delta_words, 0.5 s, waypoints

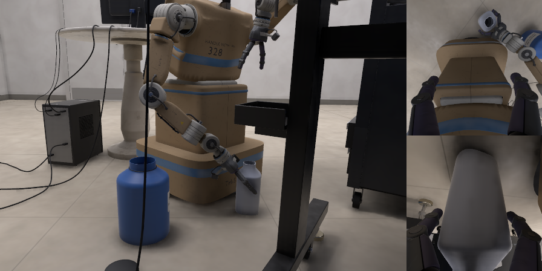R 187 436 1070, 68 73 9, -14 0 99, 116, tips 0 -66 146, 0 67 146. L 192 -20 1182, -16 97 16, -69 0 -73, 126, tips 0 75 146, 0 -74 147. Camera 547, 0 22 98, 100 -2 0

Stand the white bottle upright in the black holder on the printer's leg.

R right 1 down 5 tipaway 0 close 8t500506500i500494500 L right 0
